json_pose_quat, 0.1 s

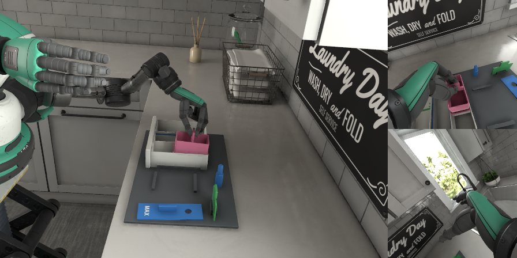R 448 -261 1345, 89 41 -17, 44 -87 21, 96, tips 15 -12 123, 21 106 124, 4 106 125, -13 107 122, -28 104 102. L 617 89 1036, 10 -39 -92, -98 -17 -4, 1, tips 16 -37 124, 24 -52 126, 7 -54 125, -10 -43 56, -22 -41 51. Base. Camera 619 -796 1521, 0 88 -47, 100 4 7
{"right": {"position": [0.448, -0.261, 1.345], "rotation": [0.069, -0.726, -0.243, -0.639], "gripper": 0.096, "thumb": [0.015, -0.012, 0.123], "index": [0.021, 0.106, 0.124], "middle": [0.004, 0.106, 0.125], "ring": [-0.013, 0.107, 0.122], "little": [-0.028, 0.104, 0.102]}, "left": {"position": [0.617, 0.089, 1.036], "rotation": [0.116, 0.746, -0.633, 0.168], "gripper": 0.001, "thumb": [0.016, -0.037, 0.124], "index": [0.024, -0.052, 0.126], "middle": [0.007, -0.054, 0.125], "ring": [-0.010, -0.043, 0.056], "little": [-0.022, -0.041, 0.051]}, "base": [0.000, 0.000, 0.000]}

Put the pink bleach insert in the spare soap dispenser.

{"left": {"position": [0.615, 0.090, 1.033], "rotation": [0.117, 0.744, -0.633, 0.180], "gripper": 0.000, "thumb": [0.019, -0.058, 0.115], "index": [0.020, -0.040, 0.121], "middle": [0.006, -0.044, 0.120], "ring": [-0.011, -0.042, 0.056], "little": [-0.021, -0.041, 0.051]}}
